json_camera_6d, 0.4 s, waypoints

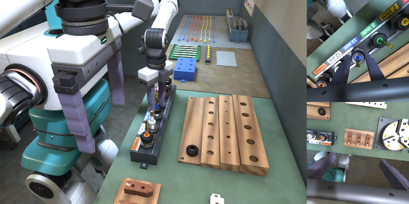R -92 32 403, 2 82 57, -25 56 -79, 128. L 13 15 813, 2 82 57, 69 -42 59, 42. Base. Camera 581, -2 -82 -57
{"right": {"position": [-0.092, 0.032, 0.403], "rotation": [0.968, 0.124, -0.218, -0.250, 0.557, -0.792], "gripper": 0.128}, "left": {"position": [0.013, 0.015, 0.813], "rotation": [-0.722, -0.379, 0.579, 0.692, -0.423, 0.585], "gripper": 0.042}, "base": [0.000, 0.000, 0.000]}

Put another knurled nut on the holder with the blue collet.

{"right": {"position": [-0.092, 0.032, 0.403], "rotation": [0.968, 0.125, -0.218, -0.250, 0.557, -0.792], "gripper": 0.128}, "left": {"position": [0.013, 0.016, 0.814], "rotation": [-0.026, -0.567, 0.824, 0.999, -0.033, 0.008], "gripper": 0.033}, "base": [0.000, 0.000, 0.000]}
